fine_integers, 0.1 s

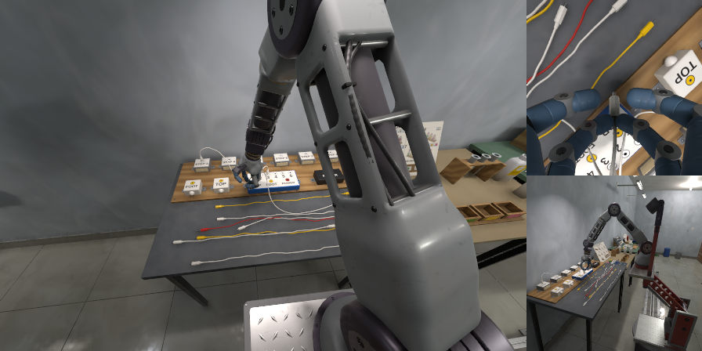R 746 203 145, 4 23 -97, 65 73 20, 22, tips 18 -19 131, 18 19 130, -18 9 146, -18 -9 145. Base. Head -6 45. Camera 231 182 692, 71 -7 -70, -10 -100 0
74577,20284,14513,-10747,-28871,-3513,2227,1842,-1925,13075,1842,1902,13036,-1842,878,14558,-1842,-851,14548,0,0,0,-1000,7801

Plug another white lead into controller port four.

77412,17197,15705,-9804,-30628,-2901,2244,1842,-1926,13083,1842,1957,13055,-1842,-373,13979,-1842,454,13911,-2,6,3,-1013,7796
